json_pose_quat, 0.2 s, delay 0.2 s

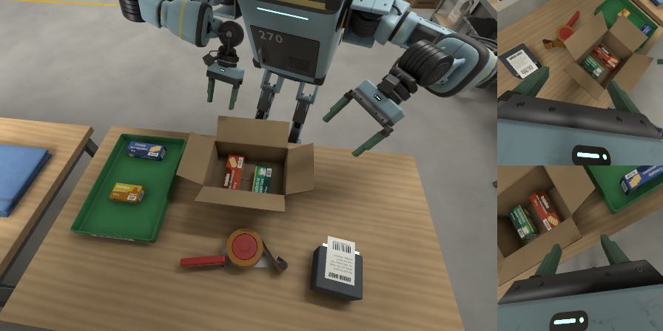R 415 -101 962, 51 -1 -86, 0 -100 0, 74. L 486 299 1074, 54 -44 -72, -63 -77 0, 110. Base. Camera 920 261 1520, -48 -24 -84, -44 90 -1
{"right": {"position": [0.415, -0.101, 0.962], "rotation": [0.002, 0.965, -0.001, 0.262], "gripper": 0.074}, "left": {"position": [0.486, 0.299, 1.074], "rotation": [0.128, 0.873, -0.312, 0.353], "gripper": 0.110}, "base": [0.000, 0.000, 0.000]}

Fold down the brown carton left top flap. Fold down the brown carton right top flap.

{"right": {"position": [0.418, -0.101, 0.960], "rotation": [0.002, 0.965, -0.002, 0.261]}, "left": {"position": [0.489, 0.299, 1.073], "rotation": [0.129, 0.873, -0.311, 0.352]}, "base": [-0.015, 0.004, -0.034]}
